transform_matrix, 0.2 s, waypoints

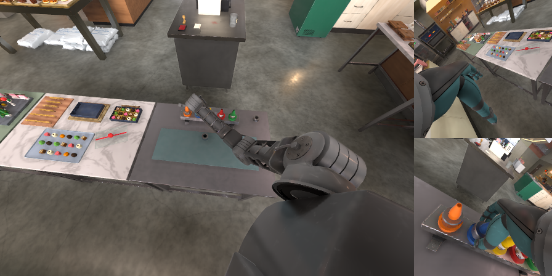R 546 -544 82, 0 0 -100, 33 -94 0, 49, tips 15 15 124, 24 79 126, 6 78 125, -10 40 65. L 553 293 438, 0 0 -100, -100 0 0, 96, tips 15 12 123, 21 -106 124, 4 -106 125, -13 -107 122. Base. Head -60 62. Camera 193 -56 819, 24 -41 -88, -86 -50 0
right matrix: 0.944 0.329 -0.001 0.546 0.329 -0.944 -0.001 -0.544 -0.001 0.000 -1.000 0.082; gripper: 0.049; thumb: 0.015 0.015 0.124; index: 0.024 0.079 0.126; middle: 0.006 0.078 0.125; ring: -0.010 0.040 0.065
left matrix: 0.000 -1.000 0.000 0.553 -1.000 0.000 -0.001 0.293 0.001 0.000 -1.000 0.438; gripper: 0.096; thumb: 0.015 0.012 0.123; index: 0.021 -0.106 0.124; middle: 0.004 -0.106 0.125; ring: -0.013 -0.107 0.122
base: 0.000 0.000 0.000
head: -1.042 1.080

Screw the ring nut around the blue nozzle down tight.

right matrix: 0.687 0.727 0.006 0.547 0.727 -0.687 0.005 -0.546 0.008 0.001 -1.000 0.083; gripper: 0.048; index: 0.025 0.079 0.126; middle: 0.006 0.079 0.125; ring: -0.010 0.040 0.066
left matrix: 0.000 -1.000 0.000 0.553 -1.000 0.000 -0.001 0.292 0.001 0.000 -1.000 0.437
head: -1.041 1.080
